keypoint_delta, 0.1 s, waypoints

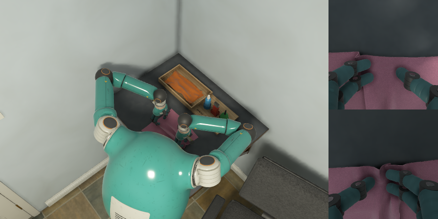R 77 1534 794, -1 100 0, -79 -1 -61, 16, tips 0 -21 144, 12 12 144, -12 12 145. L -47 1533 944, -1 100 -1, 79 1 62, 36, tips 0 28 145, 12 -27 146, -12 -22 146. Base. Camera 1550, -1 83 55, 100 2 0

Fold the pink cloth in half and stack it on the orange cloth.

R500502500539501529459498466t500481502i500535501m500531500 L501502501531502526463498472t500524499i500482499m500477499 B499500500
